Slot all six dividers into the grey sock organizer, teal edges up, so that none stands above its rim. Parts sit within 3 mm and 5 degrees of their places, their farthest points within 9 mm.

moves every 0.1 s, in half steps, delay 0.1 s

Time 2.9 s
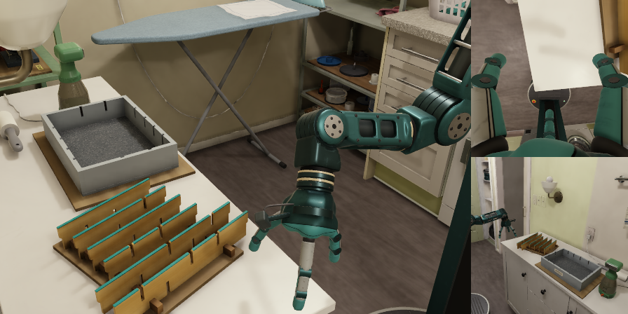C531 R526652412486599498505503600148t500416653i573542653m427542653e595602457

hold
R506496496497500503500t500506500i495497500m505497500
R513488487492498506500t500512500i490494500m510494500
R527476476485494512500t500511500i490494500m510494500
R543464462476492519500t500509500i491495500m509495500
R561452447471490522500t500506500i491495500m509495500
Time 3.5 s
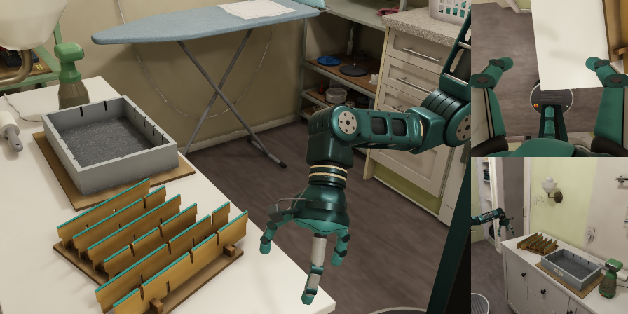C531 R531647406478596486500514599125t500429653i561535653m439535653e603605460

R571442435469488523500t500505500i491495500m509495500
R575436430471486517500t500505500i491495500m509495500
R575436430477486511500t500507500i491495500m509495500
R573438430481486506500t500508500i491495500m509495500
R573438430485486501500t500508500i490494500m510494500
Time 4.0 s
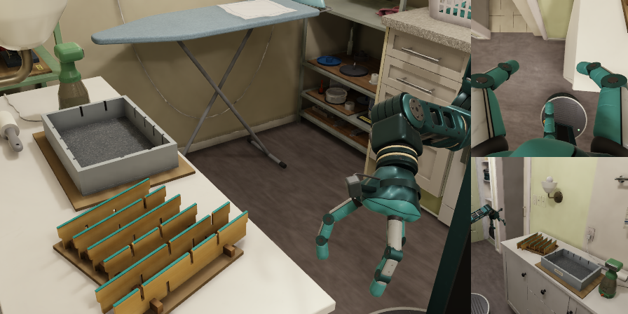C531 R549631389467587463487535593101t500437653i549528653m451528653e615607465

R569440435487486500500t500508500i490494500m510494500
R560448442490488499500t500508500i490494500m510494500
R545460456492490499500t500508500i489494500m511494500
R529474472494494500500t500509500i489494500m511494500
R515488488t500512500i489494500m511494500
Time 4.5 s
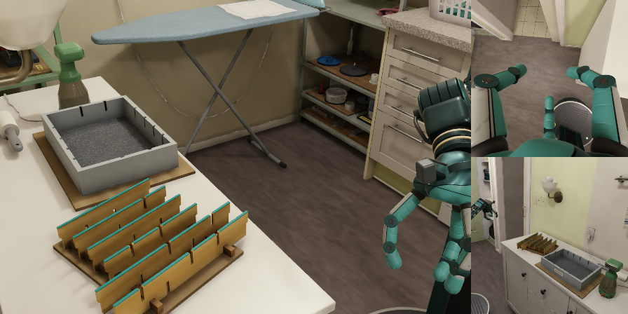C531 R565617373471582451477543587069t500450653i534520653m466520653e615607463

Rt500512500i489493500m511493500
R500498500t500513499i495497499m505497499
Rt500513499i494497499m506497499
Rt500513500
Rt500503499i493496498m507496498
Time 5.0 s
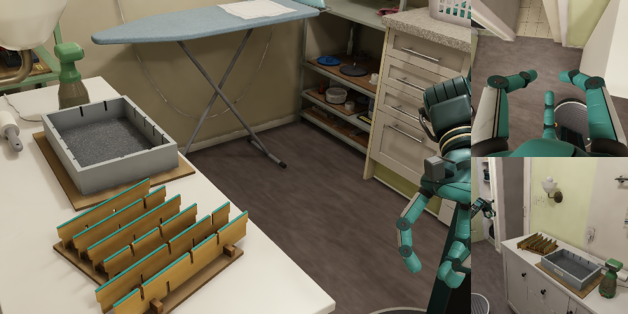C531 R566616373472582450477544587035t500472652i522513652m478513652e615607462

Rt500499500i500500501m500500501
Rt500501500i500500501m500500501
Rt500511497i491495496m509495496 B500500497
Rt500501500i501500500m499500500 B500500491
Rt500501500i499499499m501499499 B500500481
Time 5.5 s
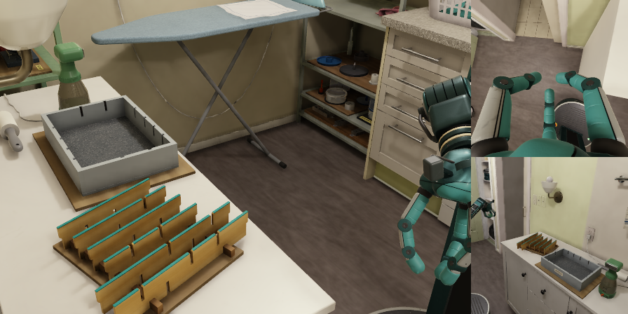C531 R566616373471582451477544587022t500478651i516509651m484509651e615607462

Rt500498502i505503502m495503502 B500500472
R497500501 B500500463
B500500455
B500500447
B500500440
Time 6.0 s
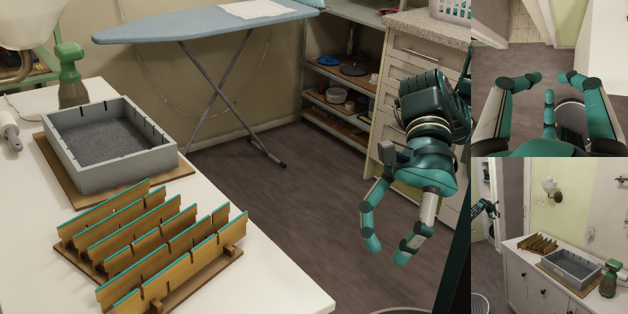C531 R550616386464582456491544589030t500476653i520512652m480512652e613607466

R499500502 B500500435
B500500430
B500500426
B500500423
B500500421
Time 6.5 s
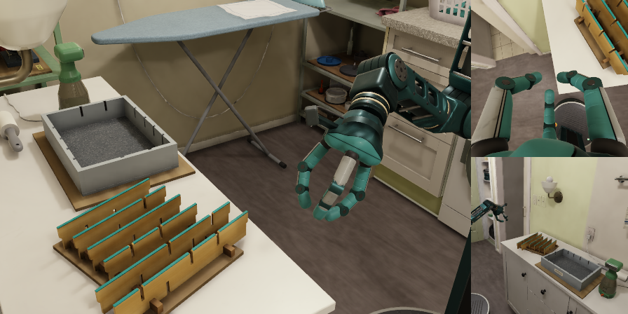C531 R528616413454582467515544588030t500476653i520512652m480512652e611607473

B500500419
B500500419
B500500421
B500500423
B500500427
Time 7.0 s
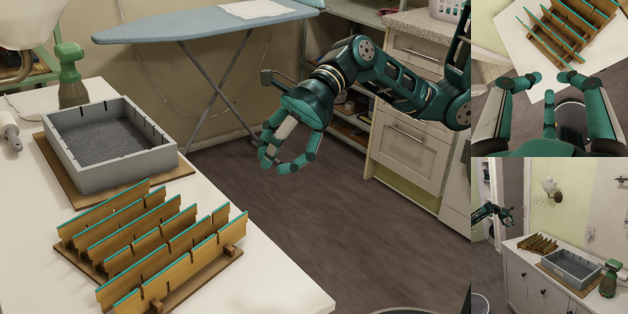C531 R515616445446582481538544581030t500476653i520512652m480512652e611607480

B500500431
B500500436
B500500442
B500500449
R501500498 B500500458
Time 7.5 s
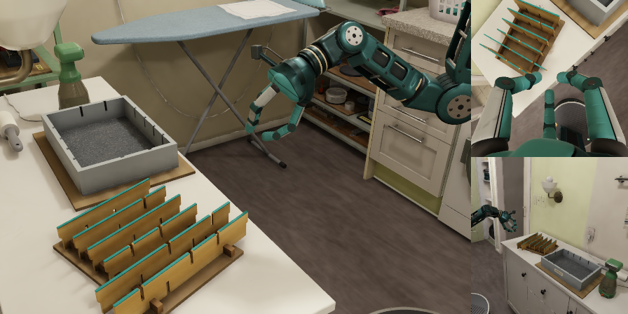C531 R511616479443582495558544568030t500476653i520512652m480512652e613607488

B500500466
B500500474
B500500483
R499500497 B500500493
B504500499
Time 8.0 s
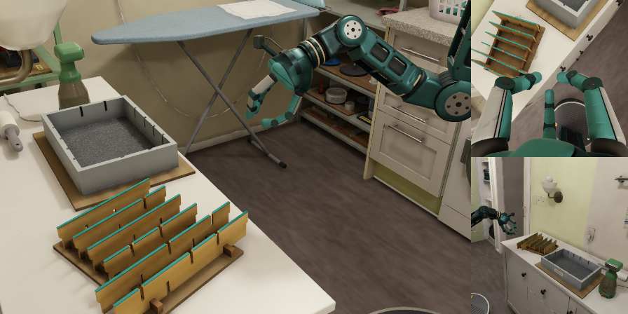C531 R512616490443582500564544563030t500476653i520512652m480512652e614607490

B511500501
B521500500
B531500500
B539500500
B547500500
